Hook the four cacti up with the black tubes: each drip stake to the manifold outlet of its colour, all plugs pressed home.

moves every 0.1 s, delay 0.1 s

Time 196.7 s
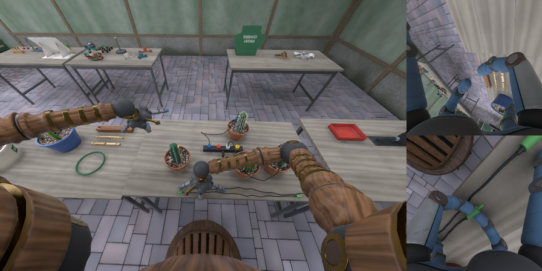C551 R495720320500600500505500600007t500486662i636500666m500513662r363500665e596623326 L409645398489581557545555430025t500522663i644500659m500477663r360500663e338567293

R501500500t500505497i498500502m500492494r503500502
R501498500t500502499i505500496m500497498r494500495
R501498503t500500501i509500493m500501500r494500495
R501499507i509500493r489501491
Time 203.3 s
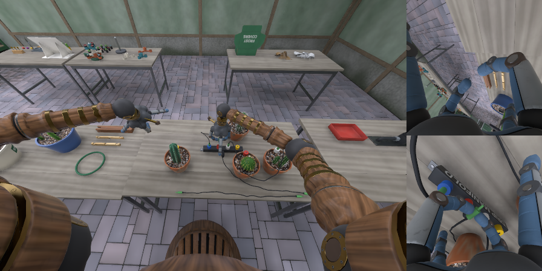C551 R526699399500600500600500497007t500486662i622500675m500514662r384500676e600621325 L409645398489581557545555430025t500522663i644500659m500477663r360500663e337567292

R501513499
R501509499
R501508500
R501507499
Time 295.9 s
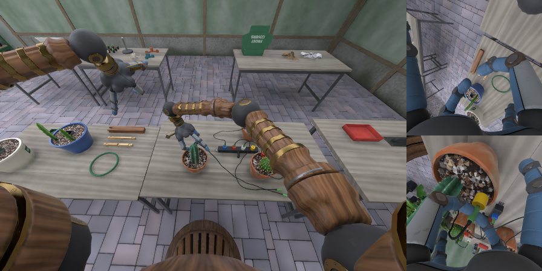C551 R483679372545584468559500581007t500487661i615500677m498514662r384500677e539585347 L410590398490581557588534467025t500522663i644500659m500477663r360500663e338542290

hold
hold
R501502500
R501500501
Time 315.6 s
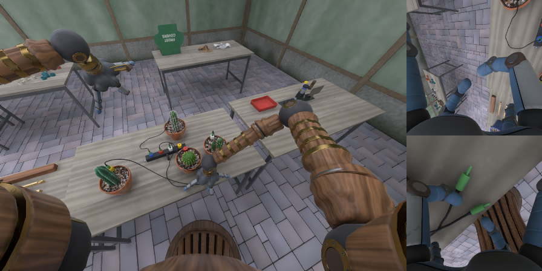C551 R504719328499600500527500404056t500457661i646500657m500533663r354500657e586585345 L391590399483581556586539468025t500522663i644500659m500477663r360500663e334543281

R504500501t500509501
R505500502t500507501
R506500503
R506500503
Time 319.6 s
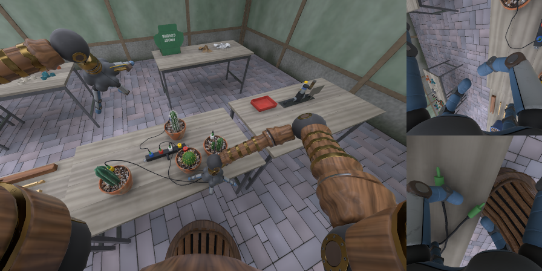C551 R511719330500600500485500401052t500461664i646500657m500533663r354500658e601596337 L391590399483581556586539469025t500522663i644500659m500477663r360500663e334542281

R501499503500505500500t500504500
R501499502500504500500t500502500
R501499501500504501500t500501500
R501498501
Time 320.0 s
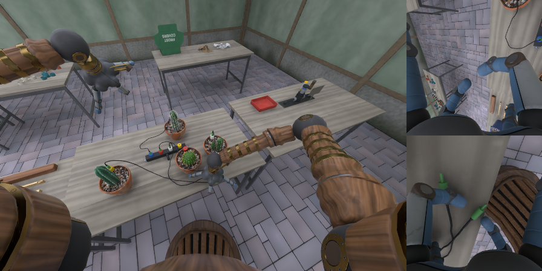C551 R511719331500600500478500402047t500466663i646500657m500533663r354500658e602596336 L391590399483581556586539468025t500522663i644500659m500477663r360500663e334543281

R501497500500501500500
R501494499
R501491499
R501491499
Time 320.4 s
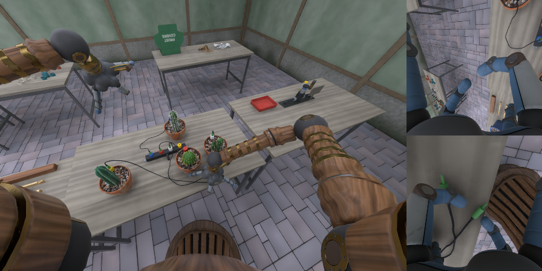C551 R511717331500600500476500403047t500466663i646500657m500533663r354500658e602595336 L391590399483581556586539468025t500522663i644500659m500477663r360500663e334543281

hold
hold
hold
R501499499500499500500t500505500m500495500
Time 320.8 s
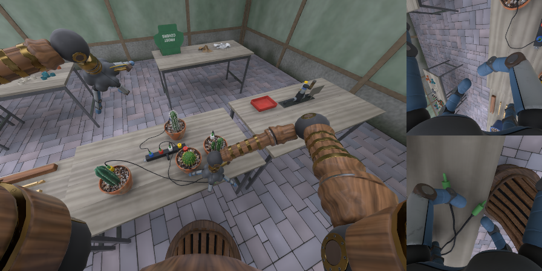C551 R511715331500600500476500403047t500466663i646500657m500533663r355500658e602594337 L391590399483581556586539468025t500522663i644500659m500477663r360500663e334543281

R501499498500497500500t500510500m500489500
R501499496500496500500t500510500m500489500
R502500496500495500500m500495500
R502500496500493500500t500502499m500499499
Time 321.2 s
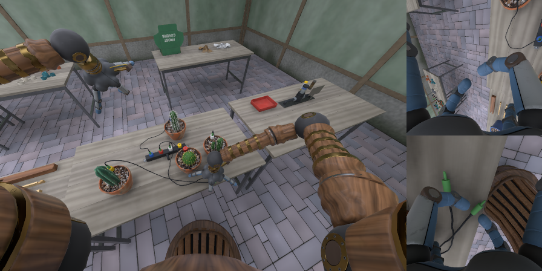C551 R512715331500600500482500402026t500477663i646500657m500523663r354500658e602593337 L391590399483581556586539468025t500522663i644500659m500477663r360500663e334543281

R502501495500493501500t500503498i497500502m500496497r502500502
R502503496500494501500t500501499i499500500m500498499r500500499
R502505497500496500500t500503499i497500502m500496498r502500502
R501506498t500503498i494500505m500494497r505500505e495501502
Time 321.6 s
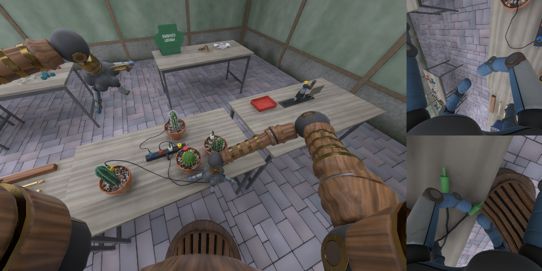C551 R512717329500600500491500400022t500479662i644500659m500521661r357500660e601593338 L391590399483581556586539468025t500522663i644500659m500477663r360500663e334543281

R501507498t500504498i493500506m500494497r507500506e495501502
R501506499i492500506r509500507e497504500
R501504499t500497503i506500495m500504504r494500495e498505499
R501502499r492500493e498502500
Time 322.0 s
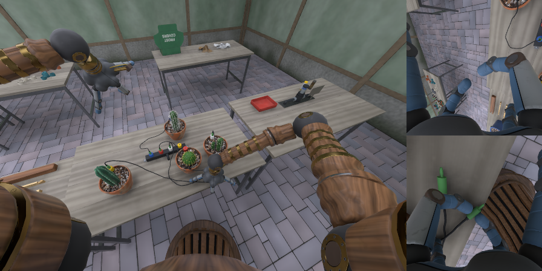C551 R512719329499600500491500400014t500482660i637500664m500516659r361500663e601594338 L391590399483581556586539468025t500522663i644500659m500477663r360500663e334542281

Ri508500494r491500491
Rr494500494
Ri501500499r499500498
Rm500501500r497500497
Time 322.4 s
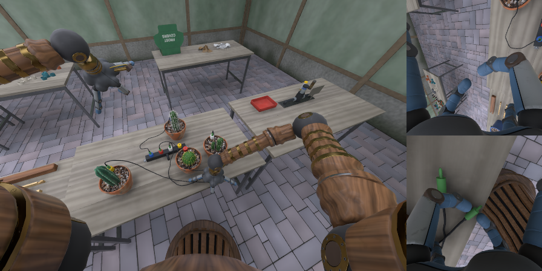C551 R512720329500600500491500400021t500479663i646500658m500520663r355500658e600594338 L391590399483581556586539468025t500522663i644500659m500477663r360500663e334543281

Rr497500497
Rm500501500
hold
Rr497500497
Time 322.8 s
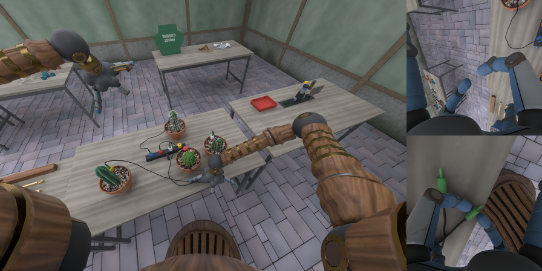C551 R512720329500600500491500400022t500479663i646500657m500521663r355500659e600594338 L391590399483581556586539468025t500522663i644500659m500477663r360500663e334543281

Rt500504500m500495500r499500499
R500501499
R499501498t500505500m500495500
Rt500504500m500495500
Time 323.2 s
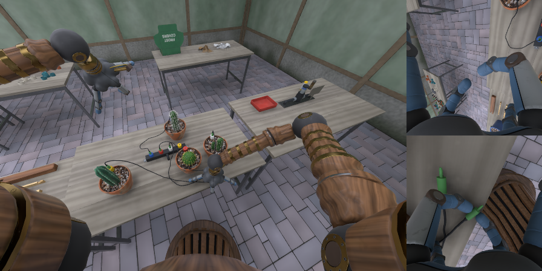C551 R512720329500600500491500400013t500483662i646500657m500516662r356500660e600594338 L391590399483581556586539468025t500522663i644500659m500477663r360500663e334543281

Rt500500501m500499500
Rt500503498i497500503m500495497r499500499
Rt500506496i493500506m500490493r504500503
Rt500508495i492500506m500488492r508500506
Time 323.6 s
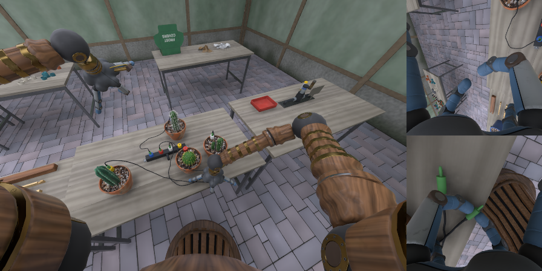C551 R512720329500600500491500400009t500485662i643500660m500514662r358500661e600594338 L391590399483581556586539468025t500522663i644500659m500477663r360500663e334543281

Ri492500506r509500507
Ri492500506r508500506
Ri492500505r507500505
R502501499i492500505r507500505
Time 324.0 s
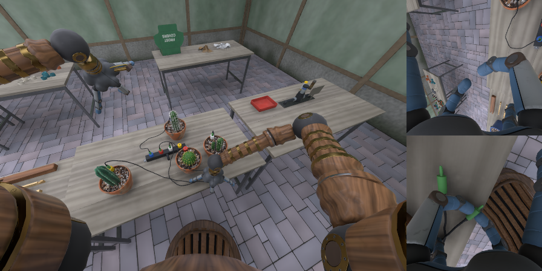C551 R511720329498600500491500400008t500486662i633500667m501514662r364500666e601594337 L391590399483581556586539468025t500522663i644500659m500477663r360500663e334543281

Ri492500505
R502500499i492500505
R502498499500499498500i492500505
R502494499i491500504r504501503
